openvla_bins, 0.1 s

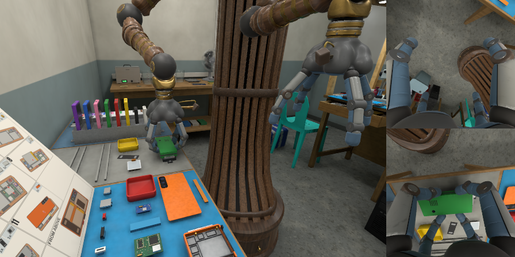R -100 63 717, -2 93 38, -54 31 -78, 66, tips 0 -44 177, 40 -12 174, -9 42 176, -45 13 175. L 309 -24 469, -2 93 38, -100 -2 1, 195, tips 0 110 179, 110 0 179, 0 -110 179, -110 0 179. Base. Camera 362, 2 -93 -37

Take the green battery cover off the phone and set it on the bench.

128 127 128 128 128 128 67 128 128 128 128 128 128 129 129 129 128 128 128 128 128 128 128 128 128 255 128 128 128 128 128 128 128 128 128 128 128 128 128 128 128
